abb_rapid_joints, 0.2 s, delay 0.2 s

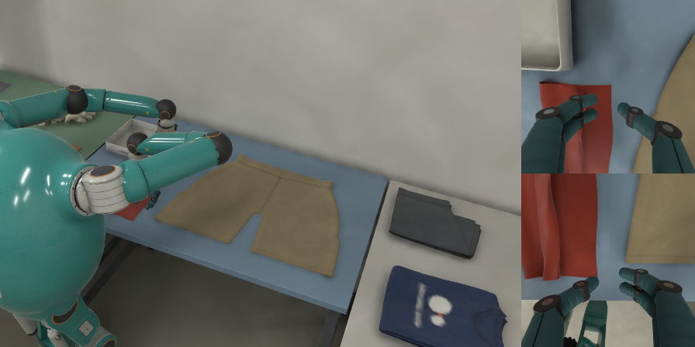R joints 95 47 -93 124 -97 72 -8, 328 -80 872, 0 -1 -100, 26 -97 1, 28, tips 0 -21 144, 12 23 145, -12 23 145. L joints 91 19 -75 57 -98 84 -23, 551 -2 870, 3 4 -100, 19 -98 -3, 27, tips 0 22 145, 12 -22 146, -12 -22 146. Torso joints 478. Base. Camera -746 -1059 2093, 71 36 -60, 51 -85 9
T_ROB_R: MoveAbsJ [95.2,47.3,-93.0,123.8,-97.5,71.5,-7.8], vmax, fine, tool0;
T_ROB_R: g_MoveTo 27.6;
T_ROB_R: Set_thumb [0.0,-21.4,143.9];
T_ROB_R: Set_index [11.5,23.2,145.3];
T_ROB_R: Set_middle [-11.5,23.4,145.4];
T_ROB_L: MoveAbsJ [90.6,19.1,-75.4,56.9,-98.3,83.8,-23.2], vmax, fine, tool0;
T_ROB_L: g_MoveTo 26.8;
T_ROB_L: Set_thumb [0.0,21.8,144.6];
T_ROB_L: Set_index [11.5,-22.2,145.8];
T_ROB_L: Set_middle [-11.5,-22.0,145.9];
Set_torso [478.1];
Set_base [0.0,0.0,0.0];

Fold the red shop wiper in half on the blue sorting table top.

T_ROB_R: MoveAbsJ [93.9,40.4,-93.0,122.1,-100.6,71.9,1.4], vmax, fine, tool0;
T_ROB_R: g_MoveTo 34.4;
T_ROB_R: Set_thumb [0.0,-26.5,145.0];
T_ROB_R: Set_index [11.5,25.3,146.2];
T_ROB_R: Set_middle [-11.5,25.3,146.6];
T_ROB_L: MoveAbsJ [87.9,21.5,-74.8,58.5,-97.2,82.3,-24.8], vmax, fine, tool0;
T_ROB_L: g_MoveTo 34.0;
T_ROB_L: Set_thumb [0.0,25.9,145.5];
T_ROB_L: Set_index [11.5,-25.1,146.3];
T_ROB_L: Set_middle [-11.5,-25.2,146.5];
Set_base [-0.1,0.1,0.0];
